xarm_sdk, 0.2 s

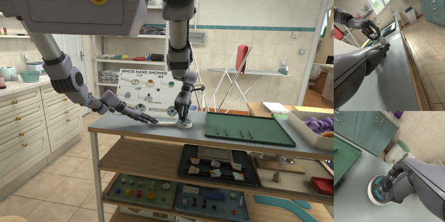R 477 -307 59, 1 1 -100, -93 37 0, 41, tips 15 19 124, 23 75 126, 5 75 125, -11 40 66, -27 38 59. L 437 -57 -9, -5 -22 -98, -12 97 -21, 30, tips 55 -104 74, 30 -143 97, 5 -154 102, -20 -144 98, -44 -120 88. Base. Camera -590 -206 459, 94 0 -33, 1 -100 3
right.set_servo_cartesian([477.2, -306.9, 59.3, -180.0, 0.8, -111.8])
right.set_gripper_position(359)
right.move_thumb(14.8, 19.0, 124.1)
right.move_index(23.0, 74.6, 125.7)
right.move_middle(5.0, 74.5, 125.4)
right.move_ring(-11.3, 40.1, 65.6)
right.move_little(-27.1, 37.8, 59.0)
left.set_servo_cartesian([436.8, -57.2, -8.8, -167.9, -4.3, -173.9])
left.set_gripper_position(263)
left.move_thumb(55.4, -103.9, 74.1)
left.move_index(30.3, -143.4, 96.6)
left.move_middle(5.0, -153.8, 101.6)
left.move_ring(-20.1, -144.2, 98.1)
left.move_little(-43.8, -120.0, 88.2)
base.move(0.0, 0.0, 0.0)

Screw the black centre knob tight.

right.set_servo_cartesian([476.9, -305.8, 59.8, -180.0, 0.6, -110.1])
right.set_gripper_position(357)
right.move_thumb(15.3, 18.8, 124.0)
right.move_index(23.2, 74.1, 125.7)
right.move_middle(5.0, 74.4, 125.4)
right.move_ring(-11.5, 40.7, 65.6)
right.move_little(-27.5, 38.3, 58.6)
left.set_servo_cartesian([434.9, -55.3, -14.1, -169.9, -4.8, -173.7])
left.set_gripper_position(128)
left.move_thumb(55.5, -103.9, 74.0)
left.move_index(30.4, -143.4, 96.7)
left.move_middle(4.0, -139.5, 114.9)
left.move_ring(-20.2, -144.4, 97.9)
left.move_little(-43.8, -122.1, 85.0)
